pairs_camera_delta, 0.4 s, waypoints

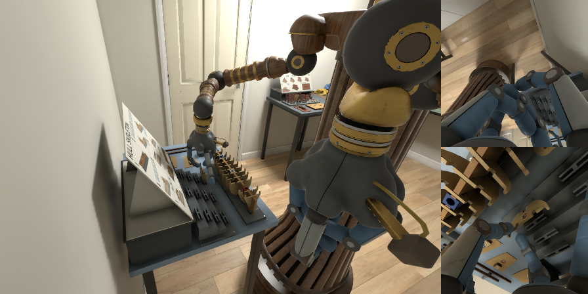R -91 77 986, -8 82 57, -92 16 -36, 12, tips 0 -16 178, 145 0 158, 1 16 178, -146 0 157. L 150 154 329, -3 87 49, -73 31 -61, 4, tips 0 16 166, -25 0 113, -1 -7 177, 15 0 151. Base. Camera 645, 4 -87 -49

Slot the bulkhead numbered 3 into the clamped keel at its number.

R: position x=+0 y=+12 z=+7 rotation rx=+0.0 ry=-0.1 rz=+0.0 grip=-1 thumb thumb_x=+0 thumb_y=+1 thumb_z=+0 index index_x=+0 index_y=+0 index_z=+0 middle middle_x=+0 middle_y=+0 middle_z=+0 ring ring_x=+1 ring_y=+0 ring_z=+0 | L: position x=+0 y=+0 z=+0 grip=+1 thumb thumb_x=+0 thumb_y=+1 thumb_z=+2 index index_x=-1 index_y=+0 index_z=+1 middle middle_x=+0 middle_y=-1 middle_z=-1 ring ring_x=+2 ring_y=+0 ring_z=-2 | base forward=+0 left=+0 turn_left=+0.0
